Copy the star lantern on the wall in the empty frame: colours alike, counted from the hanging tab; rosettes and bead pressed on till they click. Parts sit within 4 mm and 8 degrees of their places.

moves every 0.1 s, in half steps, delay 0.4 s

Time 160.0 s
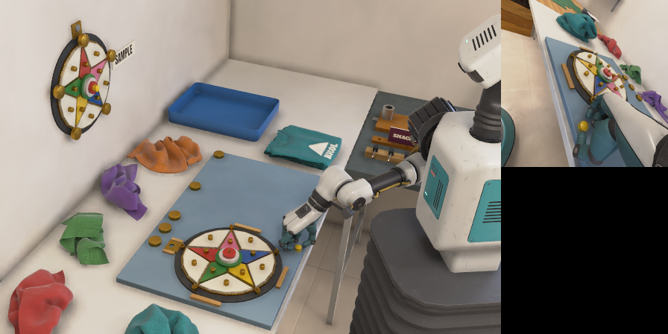C534 R546780569500600500408500461017t517524606i517569607m506544574r490540567l478539560e643722605

Ri500495500
Rt500502500i500495500
hold
Rt500502500i500495500
Rt500502500i500495500
Rt500503500i500500501
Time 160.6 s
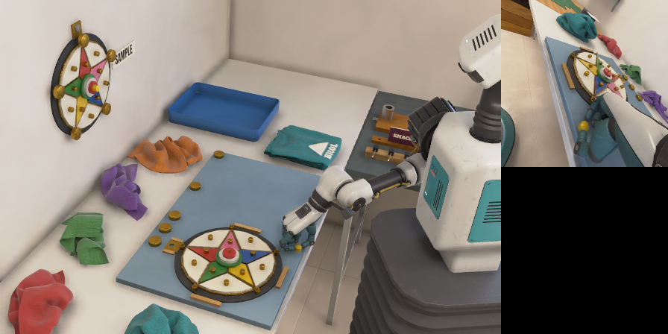C534 R546780569500600500408500461011t517529606i517566607m506544574r490540567l478539560e643722605

Rt500501499i500498499m500500499r500500499l500500499
Rt501505497i501495496m500500497r500500497l501500497
Rt501507496i502491495
Rm500500497r500500497l501501497
R498494496t501509496i502490496m500500497r500500497l501501497
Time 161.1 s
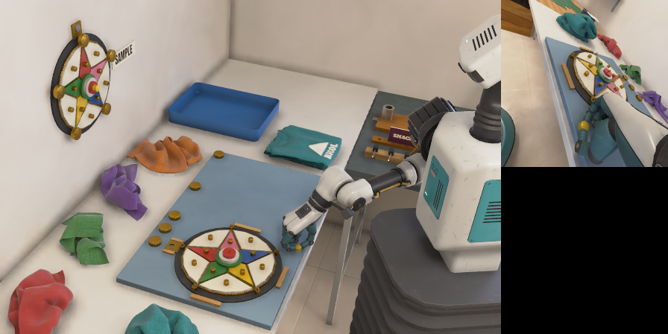C534 R546780569500600500408500461006t517531607i518561608m506544574r490540567l478539560e643722605

R496486497t501507497i501492497m500500497r500500497
R493470495t501504498i501494498m500500497r500500497l500500498
R486452494500502500500i500495498m500500497r500500497l500500498
R467440488t500503498m500500497l500500498
R442432478500504500500m500500497r500501498l500501498
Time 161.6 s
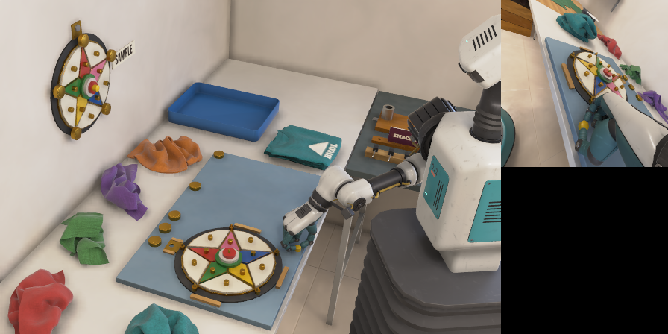C534 R546780569500600500408500461005t517532606i519560608m506544570r490540562l479540556e643722605

R418436470500506500500
R406446465500506500500
R398462462502506499500m500501499r499501499l500501499
R395474461502506499500t500504498
R393486460500506500500m500501499r500501499
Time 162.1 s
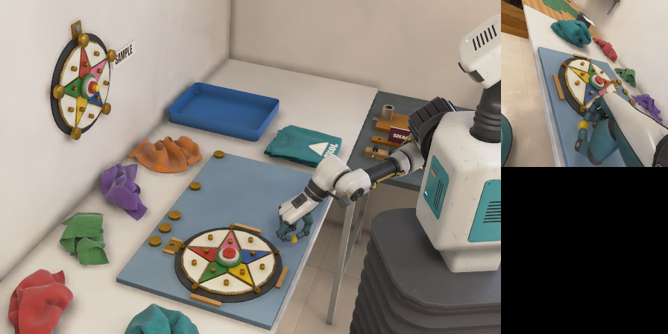C534 R541769567500600500407500463005t518532607i518560608m506544565r490540558l479540553e635720611

R393498462500506500500i501494497r500501499
R403508464500506500500t501506497m500500499
R422518470t501507496i502492496
R444524479501504502500r500501499
R467524488t501508496i502491495
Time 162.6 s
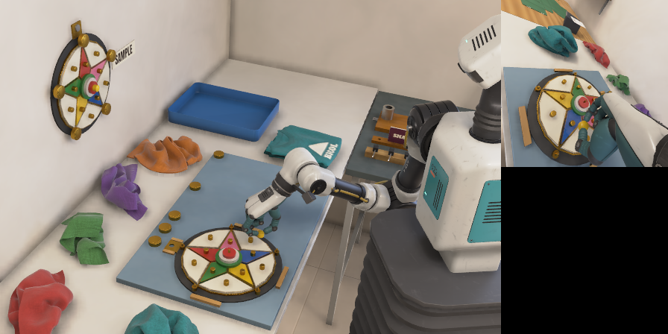C534 R517761559500600500405500468006t517532607i518560608m506545564r490542557l478542551e611745579

R486518494i501490495
hold
hold
Rt501506497i501493497
Rt501503498i501495498
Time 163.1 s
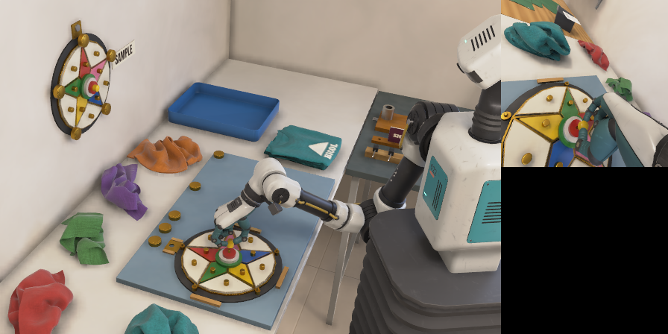C534 R499765552501600500404501471006t518532607i519560608m506545563r490543556l478542551e595747561

hold
hold
R502498499t500503498m500500501
R504496500
hold
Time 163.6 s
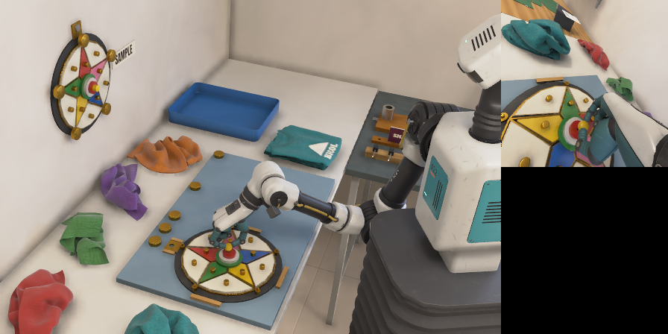C534 R499767552500600500404500471006t518532607i518560608m506545563r490543556l478542551e595747560

hold
hold
R499502498i501495497
R499504498502502499500t500504498m500500499
R501506497i501494497
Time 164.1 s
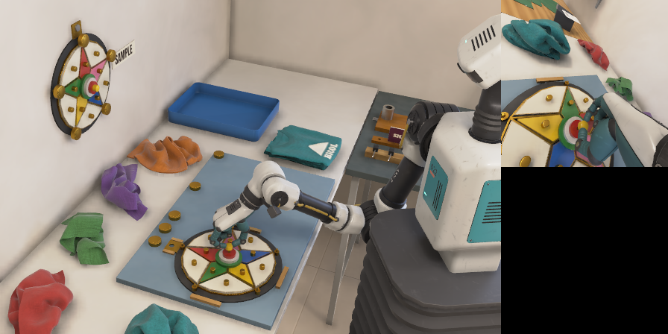C534 R499767552500600500404500471006t518532607i518560608m506545564r490543556l478542551e595747560

hold
R502502499
R502502499
R502502499
R501502497
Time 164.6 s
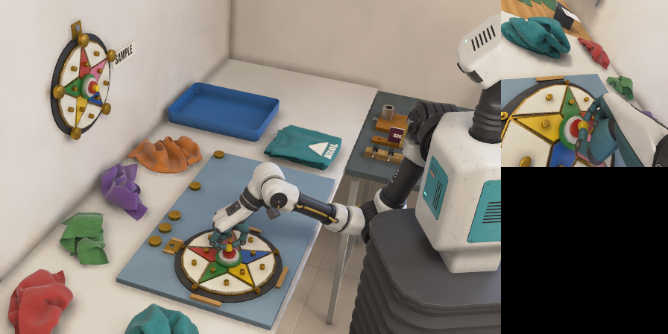C534 R499768552501600500404501472006t518532607i518560608m506545563r490543556l478542551e595747559

R501500497
hold
hold
hold
R499502498501498502500t500507496i501492496
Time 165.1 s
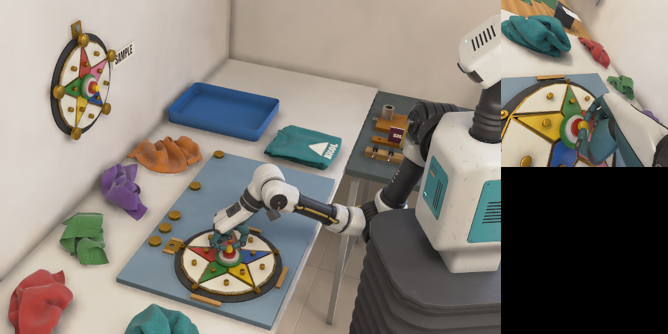C534 R499769552501600501404501472006t518532607i518560608m506545563r490543556l478542551e596747559

R499506498t500508495i501491495
R502512499i502491495
R502514499t501507496i502492496
R500520500t501509496i502490495
R499522498t501510495i502488494
R501520497499500498500t501512495i502487494
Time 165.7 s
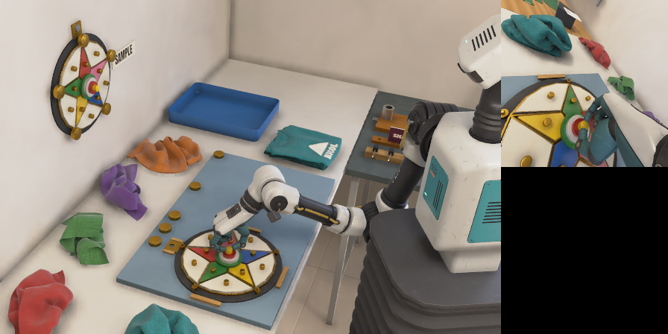C534 R499770552500600501404500471006t518532607i518560608m506545563r490543556l478542551e596748559

Rt501514494i502486493
Rt502515493i503484492
hold
hold
R499508498
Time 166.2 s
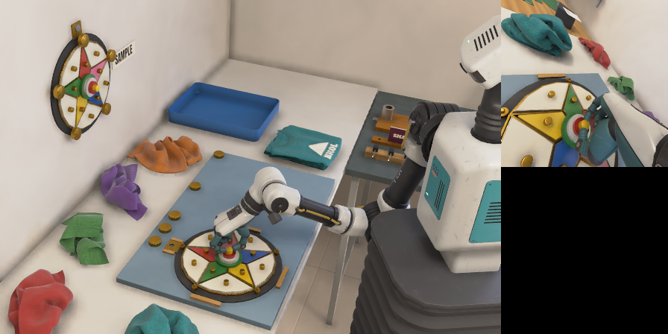C534 R499771552498600501404498471006t517532606i519561607m506545563r490543556l478542551e597748560

R499498498
R499492498
R499488498
R499486498
Rt502514492i503486492
R501490497t502516490i503485490
hold
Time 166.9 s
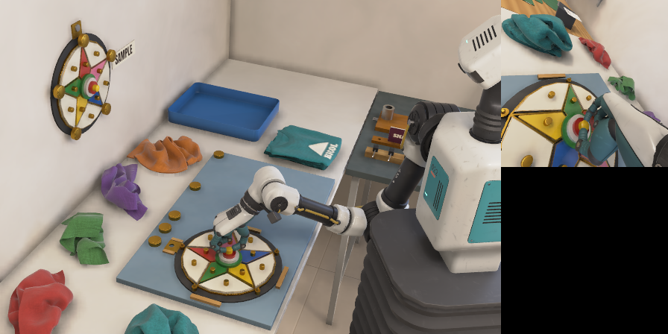C534 R499770552500600500404500471006t517532607i518560608m506545563r490543556l478542551e597748560

Rt501518490i502483490
Ri501483489
hold
R502492499
R502490499
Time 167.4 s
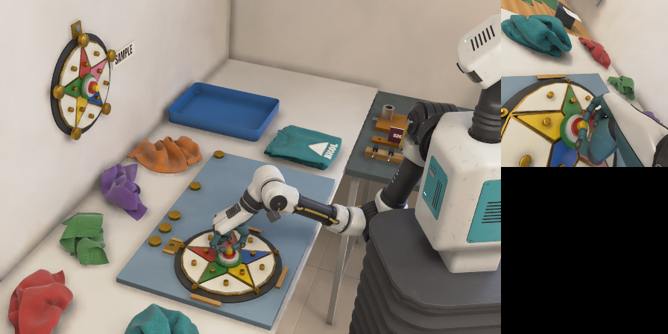C534 R499770552500600500404500471005t518532607i520560609m506545563r490543556l478542551e596748560

hold
R502490499
hold
hold
hold
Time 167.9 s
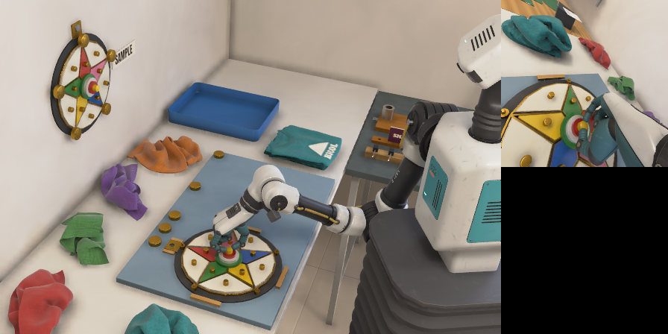C534 R499769552500600500404500471005t517532607i519559609m506545563r490543556l478542551e596748560

R502494499t502510495i501491495
R502496499t499500500i500499500
R501498497t500498500i500502500
Rt500495500i500505500
R504498498t499490499i499513499m500499503r500499502l500499501
R504494498t499486500i498517499m500499507r500497503l501497503
R502486499t499490501i497512499m500498507r500499505l500498505
